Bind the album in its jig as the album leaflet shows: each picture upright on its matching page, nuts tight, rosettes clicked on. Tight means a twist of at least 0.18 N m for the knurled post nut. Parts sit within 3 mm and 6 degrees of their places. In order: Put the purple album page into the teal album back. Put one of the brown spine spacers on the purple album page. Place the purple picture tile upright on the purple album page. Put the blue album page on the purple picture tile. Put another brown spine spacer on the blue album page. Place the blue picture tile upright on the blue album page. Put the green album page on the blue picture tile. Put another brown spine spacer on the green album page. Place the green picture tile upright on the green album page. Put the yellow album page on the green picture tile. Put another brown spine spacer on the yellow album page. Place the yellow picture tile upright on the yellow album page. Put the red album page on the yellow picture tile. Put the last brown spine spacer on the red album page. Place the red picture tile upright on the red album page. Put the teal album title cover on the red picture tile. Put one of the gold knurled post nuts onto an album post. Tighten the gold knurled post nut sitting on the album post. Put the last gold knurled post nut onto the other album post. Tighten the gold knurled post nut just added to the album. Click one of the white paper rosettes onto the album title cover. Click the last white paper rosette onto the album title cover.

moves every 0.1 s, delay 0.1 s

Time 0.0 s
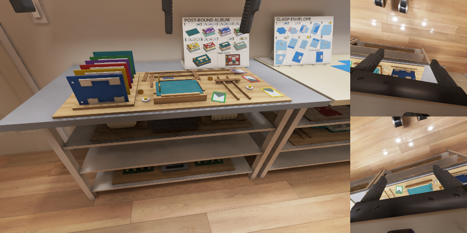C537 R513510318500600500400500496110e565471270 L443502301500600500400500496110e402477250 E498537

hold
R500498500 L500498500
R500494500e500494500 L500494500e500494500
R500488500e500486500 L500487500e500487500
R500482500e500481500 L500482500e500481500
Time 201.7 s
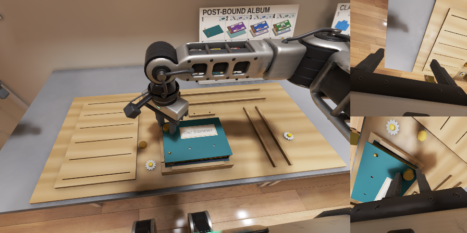C552 R495596313501600500415501552034e566539313 L381566316500600500599500511110e373522245 E493552

R500500500499441500500
R500500500499440500500
R500500500500440500500
R500500500500441500500
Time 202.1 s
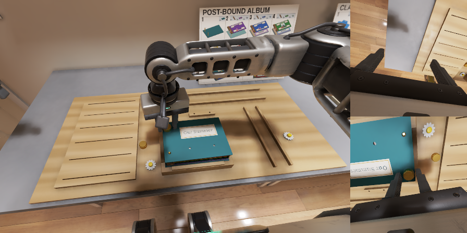C552 R495596313500600500406500466034e566537313 L381566316500600500599500511110e373522245 E493552

R500500500500445500478
R500500500500465500500
R500500500500487500500
hold
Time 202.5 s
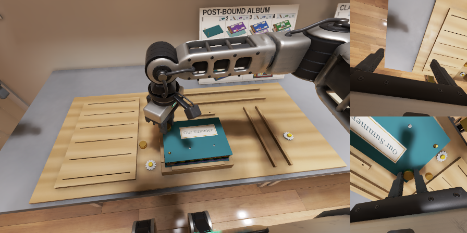C552 R495596313500600500453500412025e567536313 L381566316500600500599500511110e373522245 E493552

R500500500500504499500
R500500500500525500500
R500500500500548500500
R500500500500558500500
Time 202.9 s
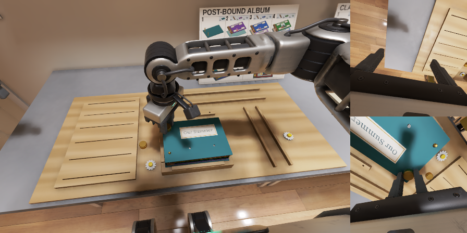C552 R495596313501600500442500419025e566536313 L381566316500600500599500511110e373522245 E493552

R500500500500559500500
R500500500501559500500
R500500500501560500500
R500500500500560500500
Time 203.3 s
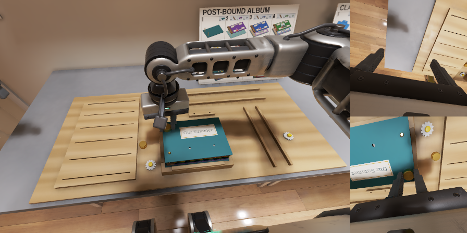C552 R495596313501600500400501492025e566538313 L381566316500600500599500511110e373522245 E493552

R500500500500559500500
R500500500501559500500
R500500500501560500500
R500500500501560500500
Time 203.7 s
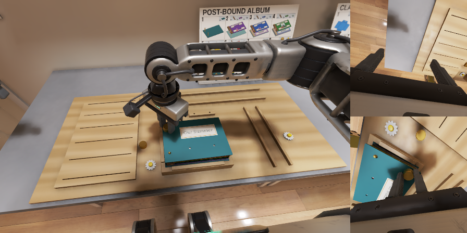C552 R495596313501600500431501573025e566540313 L381566316500600500599500511110e373522245 E493552

R500500500501560500500
R500500500501560500500
R500500500501559500500
R500500500501559500500
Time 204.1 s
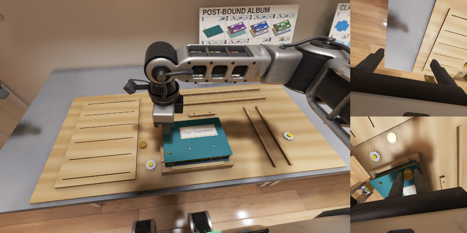C552 R495596313501600500503500600025e566543312 L381566316500600500599500511110e373522245 E493552

R500500500501560500500
R500500501501560500500
R500500501501559500500e500504499
R500500501501560500500
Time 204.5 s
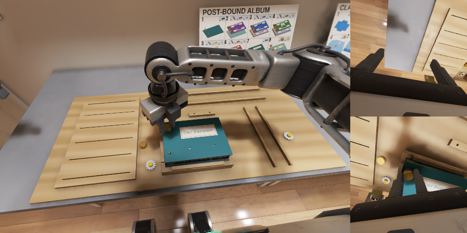C552 R495596313500600500586500551025e566547312 L381566316500600500599500511110e373522245 E493552

R500500501501560500500
R500500501501560500500
R500500501501560500500
R500500500500559500500
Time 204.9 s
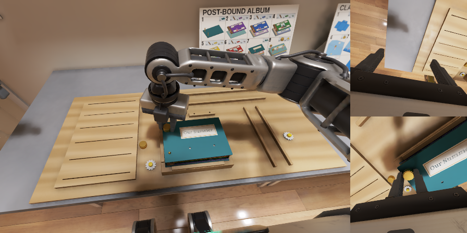C552 R495596313500600500597500476025e566549311 L381566316500600500599500511110e373522245 E493552

R500500500500555500500
R500500500500535500500
R500500500500513500500
hold
